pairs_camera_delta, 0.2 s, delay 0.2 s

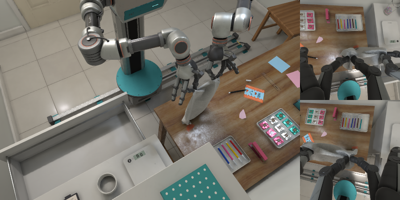R 191 -51 931, 36 69 63, -73 63 -27, 0, tips 0 -10 145, 23 100 132, 0 7 145, -23 99 132. L 297 -108 950, 5 84 54, -93 23 -27, 1, tips 0 11 145, 23 -100 131, 0 -8 145, -23 -100 131. Base. Camera 1857, 1 -49 -87

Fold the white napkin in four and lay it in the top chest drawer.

R: position x=+19 y=+48 z=+17 rotation rx=-3.5 ry=+1.7 rz=-0.5 thumb thumb_x=+0 thumb_y=+3 thumb_z=-1 index index_x=+0 index_y=+3 index_z=-2 middle middle_x=+0 middle_y=-6 middle_z=-3 ring ring_x=+0 ring_y=+0 ring_z=+1 | L: position x=+19 y=+48 z=+17 rotation rx=-3.2 ry=+1.5 rz=-1.4 grip=-1 thumb thumb_x=+0 thumb_y=-3 thumb_z=-1 index index_x=+0 index_y=+0 index_z=+0 middle middle_x=+0 middle_y=+8 middle_z=-3 ring ring_x=+0 ring_y=+1 ring_z=+0 | base forward=+0 left=+0 turn_left=+0.0
